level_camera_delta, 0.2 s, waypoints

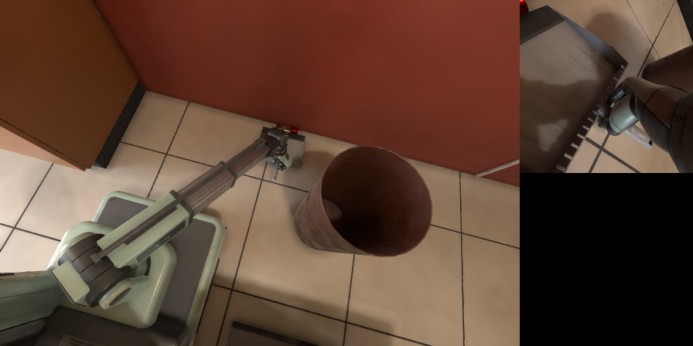R 148 1142 439, -40 90 -16, 90 35 -25, 0, tips 19 34 123, 26 47 124, 5 38 118, -10 44 55. Camera 1196, 5 94 33, 100 -5 0

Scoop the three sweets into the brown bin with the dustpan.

R501500510501500500500t499525490i494490495m500500500r500499501
